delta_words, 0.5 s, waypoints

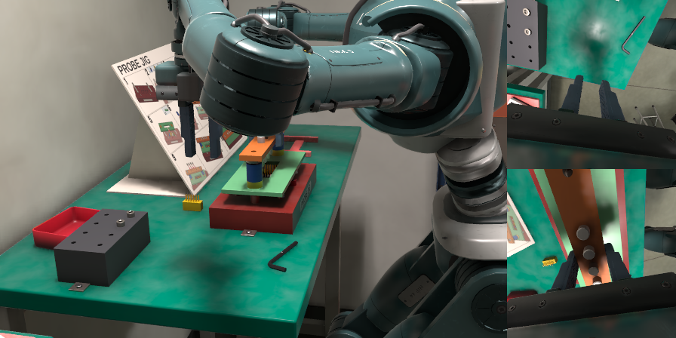R 13 327 1125, 0 100 0, 97 0 -24, 40. L -81 256 846, -1 100 -1, 97 0 -24, 26. Base. Camera 456, -1 32 95, 100 3 0

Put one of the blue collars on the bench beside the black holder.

R up 38 close 10 L right 0 B500500500
